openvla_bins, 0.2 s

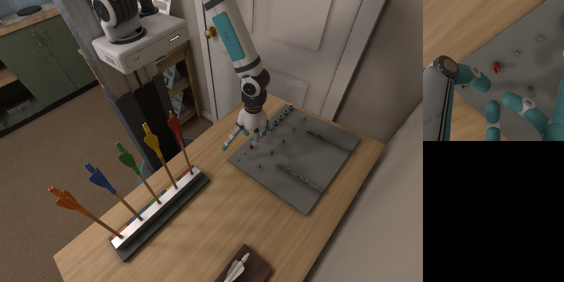R 152 -13 825, 9 64 77, 72 49 -49, 21, tips 0 -19 132, 112 -36 129, 11 15 132, -11 15 132, -113 -37 129. Base. Camera 718, -11 -64 -76

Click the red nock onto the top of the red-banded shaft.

133 134 142 129 130 128 35 128 128 128 128 128 128 128 128 128 128 128 128 128 128 128 128 128 128
